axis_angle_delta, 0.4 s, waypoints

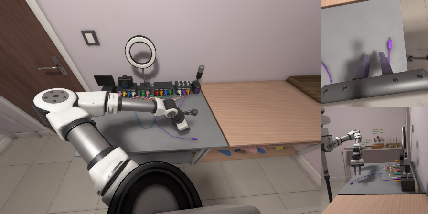R 567 -193 875, 6 -53 -85, -99 -11 -1, 26. Base. Camera 249 -7 1412, 67 -6 -74, -9 -100 0

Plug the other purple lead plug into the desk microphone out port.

position: -4.5 -2.0 -2.5; rotation: 0.00 0.02 -1.00 13.2
base: 0.0 0.0 0.0
